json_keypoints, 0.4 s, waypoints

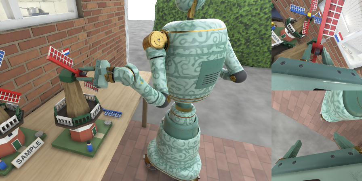R 132 -318 728, -1 1 -100, 0 100 1, 110. L 0 655 1126, 59 80 -6, 59 -39 71, 33. Base. Camera -645 718 1402, 77 -39 -51, -46 -89 -1
{"right": {"points": [133.0, -318.8, 847.9, 131.9, -383.1, 727.5, 132.1, -253.1, 728.4]}, "left": {"points": [-71.6, 559.1, 1132.3, 15.3, 645.2, 1144.2, -16.0, 665.7, 1106.9]}, "base": [0.0, 0.0, 0.000]}

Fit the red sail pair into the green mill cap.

{"right": {"points": [133.2, -318.6, 848.0, 132.1, -382.9, 727.6, 132.3, -252.9, 728.4]}, "left": {"points": [-72.9, 558.6, 1130.9, 4.2, 651.1, 1131.1, -7.7, 658.9, 1116.9]}, "base": [-0.2, -0.2, 0.000]}
